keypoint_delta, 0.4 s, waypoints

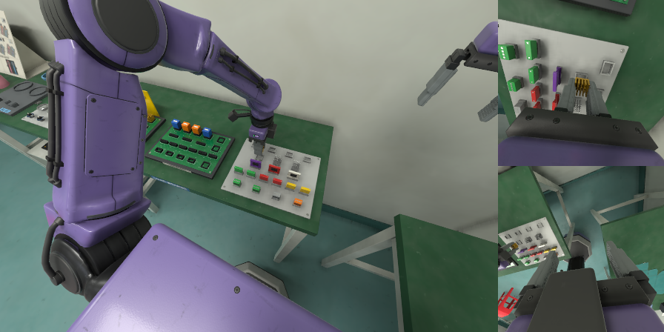R 405 221 304, 0 100 0, 89 0 -46, 94. L 38 489 422, 0 100 0, 35 0 94, 24. Camera 541, 0 82 58, 100 0 0

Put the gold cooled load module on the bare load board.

R500500500 L435466535491501477507501522
